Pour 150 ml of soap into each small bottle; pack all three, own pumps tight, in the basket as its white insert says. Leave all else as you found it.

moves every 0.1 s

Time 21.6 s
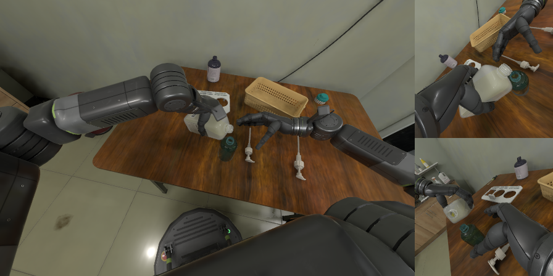C557 R542598317418542461458500591096t515488623i521606624m504607625r488607622l472604602e635568250 L508594321507600495442500418060t516492624i521418625m504417625r487417622l473418609e414560281 E483548

L500500500501501504500
L500501499501501505500
L500502499502501505500
L500501499502501505500
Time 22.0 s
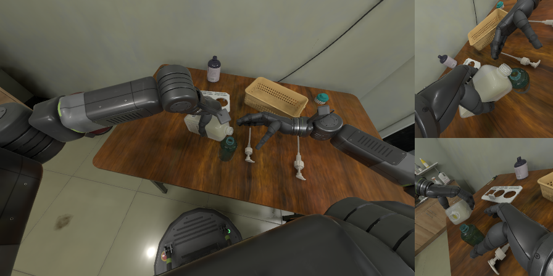C557 R542598317418542461458500591096t515488623i521606624m504607625r488607622l472604602e635568249 L507596321501600496441497419060t516492624i521418625m504417625r487417622l473418609e416558282 E483548

L500500499502501505500
L500500499502501504500
L500500499502500504500t502459491i499522497m500513498l500503500
L499499499501500503500
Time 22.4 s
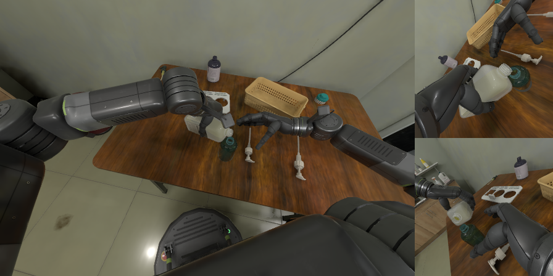C557 R542598317418542461458500591096t515488623i521606624m504607625r488607622l472604602e635568250 L507597321495600498441496419059t516492624i521418625m504417625r487417622l473419609e418557283 E483548

L500498499502500503500
hold
L500498499502500502500l500504500
L499498499502500503500
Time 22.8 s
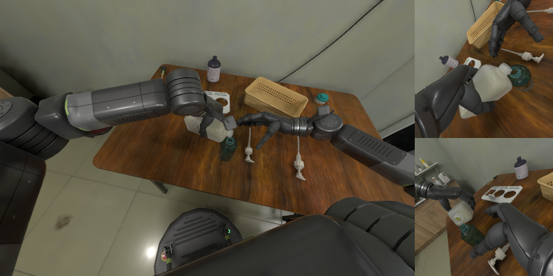C557 R542598317418542461458500591096t515488623i521606624m504607625r488607622l472604602e635568250 L507597322492600500441495419059t517492624i520418625m504417625r487418622l472420609e419556284 E483548

L499498498502500503500
L499498498502500502500
L499498499501500502500
hold
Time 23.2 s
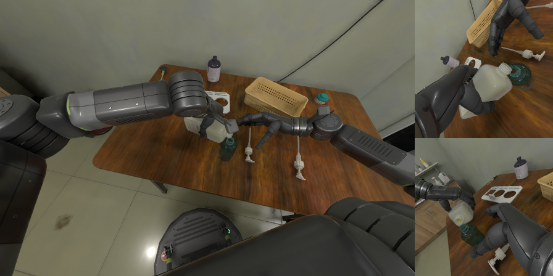C557 R542598317418542461458500591096t515488623i521606624m504607625r488607622l472604602e635568250 L507597322489599502441495419059t517492624i520418625m504417625r487418622l472420609e420555284 E483548

L500497499501500501500
hold
hold
hold
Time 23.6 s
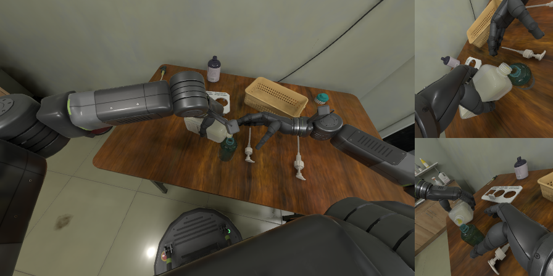C557 R542598317418542461458500591096t515488623i521606624m504607625r488607622l472604602e635568250 L507597322488599503441495419059t517492624i520418625m504417625r487418622l472420609e421555284 E483548

hold
hold
hold
hold
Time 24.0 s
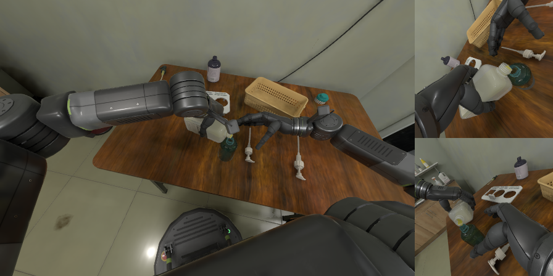C557 R542598317418542461458500591096t515488623i521606624m504607625r488607622l472604602e635568250 L507597322488599503441495419059t517492624i520418625m504417625r487418622l472420609e421555284 E483548

hold
hold
hold
hold
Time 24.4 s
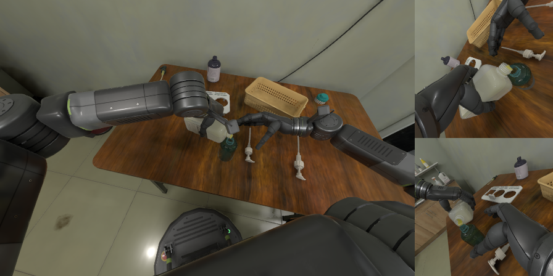C557 R542598317418542461458500591096t515488623i521606624m504607625r488607622l472604602e635568250 L507597322488599503441495419059t517492624i520418625m504417625r487418622l472420609e421555284 E483548

hold
hold
hold
hold
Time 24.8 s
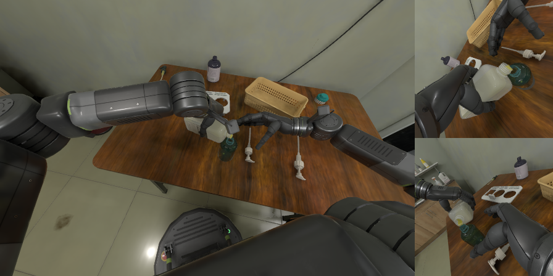C557 R542598317418542461458500591096t515488623i521606624m504607625r488607622l472604602e635568250 L507597322488599503441495419059t517492624i520418625m504417625r487418622l472420609e421555284 E483548

hold
L500497499500501500500
hold
L499497499500501500500
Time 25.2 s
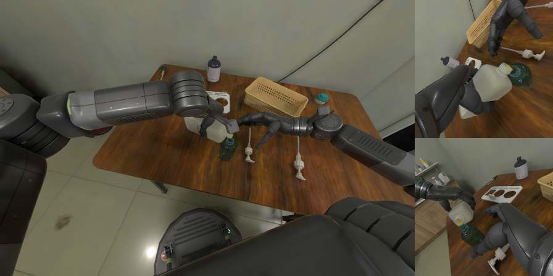C557 R542598317418542461458500591096t515488623i521606624m504607625r488607622l472604602e635568250 L507597322488599503441495420059t517492624i520418625m504418625r487418622l472420609e421555284 E483548

L499498499500501500500
hold
L500498499501501500500
L499497499501501500500
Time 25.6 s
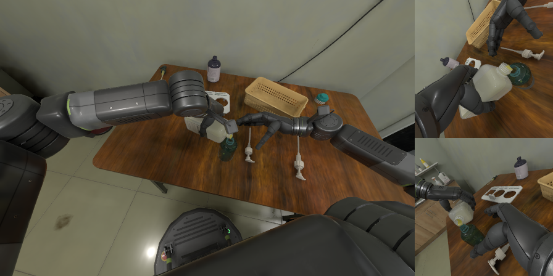C557 R542598317418542461458500591096t515488623i521606624m504607625r488607622l472604602e635568250 L507597322489599503439496421059t518492624i520418625m504418625r487418622l472420609e420555284 E483548

hold
hold
hold
hold
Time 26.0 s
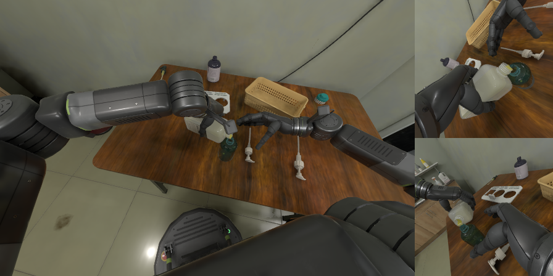C557 R542598317418542461458500591096t515488623i521606624m504607625r488607622l472604602e635568250 L507597322489599503439496421059t518492624i520418625m504418625r487418622l472420609e420555284 E483548

hold
hold
hold
hold
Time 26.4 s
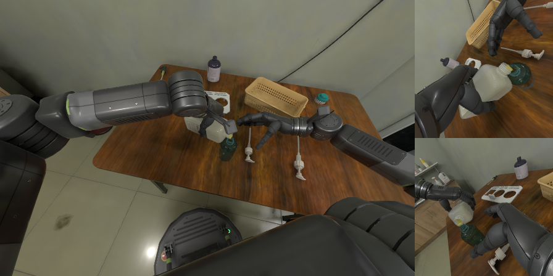C557 R542598317418542461458500591096t515488623i521606624m504607625r488607622l472604602e635568250 L507597322489599503439496421059t518492624i520418625m504418625r487418622l472420609e420555284 E483548

hold
hold
hold
L499497498501500501500
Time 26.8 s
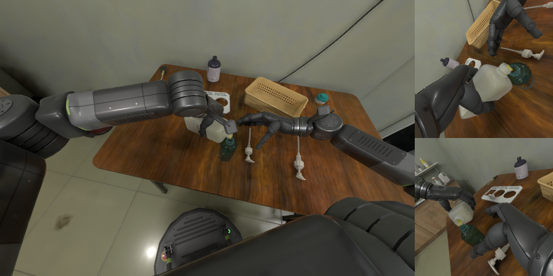C557 R542598317418542461458500591096t515488623i521606624m504607625r488607622l472604602e635568250 L507597322489599503439496421059t518492624i520418625m504418625r487418622l472420609e420555284 E483548

hold
L500497499
L500497499
hold
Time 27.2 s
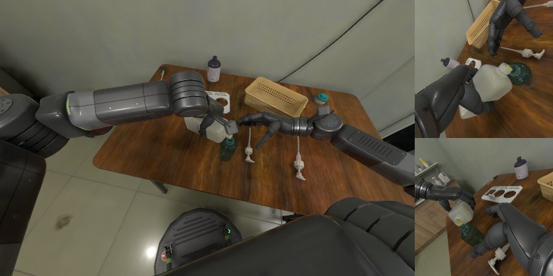C557 R542598317418542461458500591096t515488623i521606624m504607625r488607622l472604602e635568250 L507597322488599504439496421059t518492624i520418625m504418625r487418622l472420609e420555284 E483548

hold
hold
hold
L500497499500500501500
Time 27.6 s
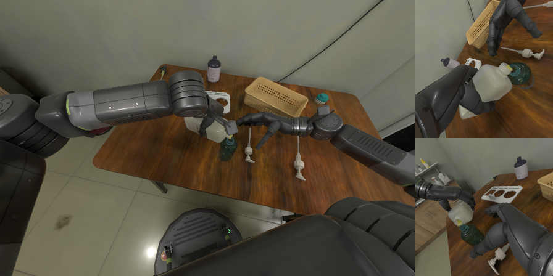C557 R542598317418542461458500591096t515488623i521606624m504607625r488607622l472604602e635568250 L507597322488599504439496421059t518492624i520418625m504418625r487418622l472420609e420555284 E483548

hold
hold
L499497499501500500500
Le501496500
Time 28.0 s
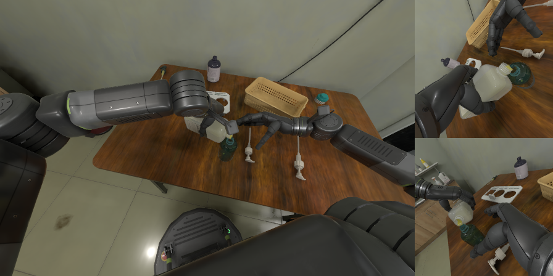C557 R542598317418542461458500591096t515488623i521606624m504607625r488607622l472604602e635568250 L507597322487599504439495421059t518492624i520418625m504418625r487418622l472420609e421555284 E483548

hold
L500497498
hold
L499497498501500501500
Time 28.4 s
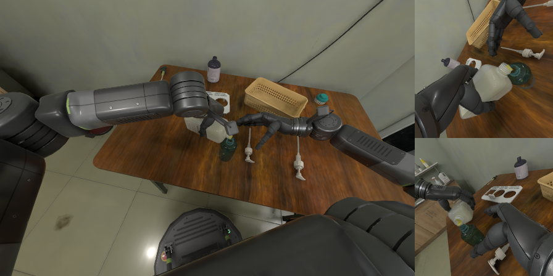C557 R542599317418542461458500591096t515488623i521606624m504607625r488607622l472604602e635569250 L507597322487599504439495421059t518492624i520418625m504418625r487418622l472420609e421554284 E483548

L499497499
hold
hold
hold
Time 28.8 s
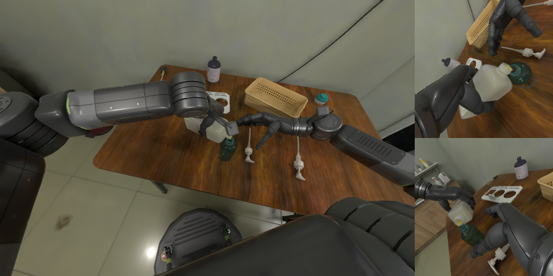C557 R542599317418542461458500591096t515488623i521606624m504607625r488607622l472604602e635569250 L507597322486599505439496421059t518492624i520418625m504418625r487418622l472420609e421554284 E483548

hold
hold
L500497498500500501500
hold
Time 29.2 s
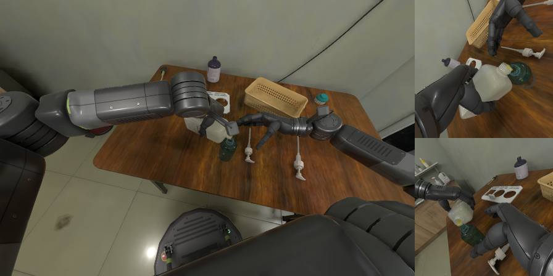C557 R542599317418542461458500591096t515488623i521606624m504607625r488607622l472604602e635569250 L507597322486599505439495421059t518492624i520418625m504418625r487418622l472420609e421554284 E483548

hold
L499497499501500500500
hold
hold
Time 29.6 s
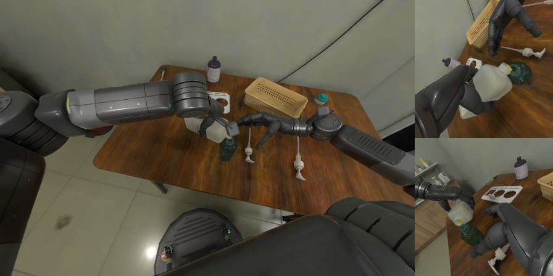C557 R542599317418542461458500591096t515488623i521606624m504607625r488607622l472604602e635569250 L507597322486599505439495421059t518492624i520418625m504418625r487418622l472420609e421554284 E483548

hold
hold
hold
hold
